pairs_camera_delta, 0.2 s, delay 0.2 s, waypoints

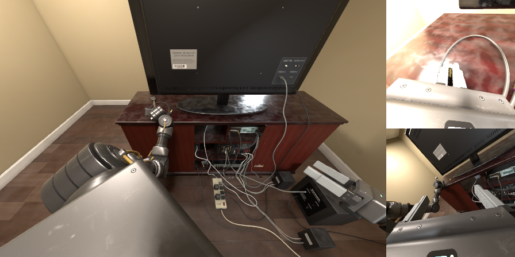R 345 113 362, -51 -51 69, 79 4 62, 110. L -290 -118 907, -44 -18 88, 89 3 46, 11. Head 45 41. Camera 1160, 0 -75 -66

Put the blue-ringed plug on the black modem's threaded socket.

R: position x=+0 y=+0 z=+0 | L: position x=+0 y=+1 z=+0 rotation rx=+0.6 ry=+1.1 rz=-1.2 grip=+6 | head pan=+0.1 tilt=+0.0
